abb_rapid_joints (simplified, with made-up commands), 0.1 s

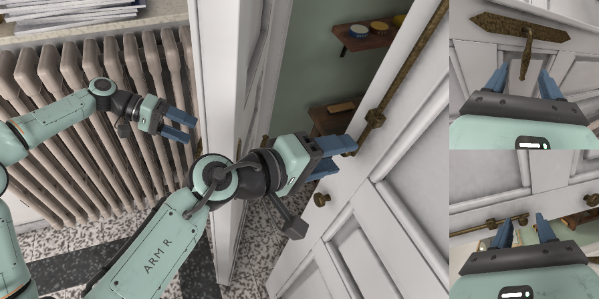R joints -112 38 -114 93 -52 38 -19, 408 -231 1271, 76 -61 -21, -16 13 -98, 48. L joints 37 19 45 78 38 65 -1, 445 108 1107, 26 -91 -34, -9 33 -94, 64. Torso joints 245. Camera 86 -203 1633, 53 30 -79, 49 -87 0
T_ROB_R: MoveAbsJ [-112.4,38.0,-113.9,93.2,-52.5,38.3,-19.0], v10, fine, tool0;
T_ROB_R: g_MoveTo 48.4;
T_ROB_L: MoveAbsJ [36.8,18.8,45.3,78.0,37.7,65.4,-0.9], v10, fine, tool0;
T_ROB_L: g_MoveTo 64.3;
Set_torso [244.5];

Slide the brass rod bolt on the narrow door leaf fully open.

T_ROB_R: MoveAbsJ [-109.0,37.8,-112.7,93.0,-55.1,34.5,-16.3], v150, fine, tool0;
T_ROB_L: MoveAbsJ [39.8,17.8,45.1,76.1,38.6,70.0,-1.2], v200, fine, tool0;
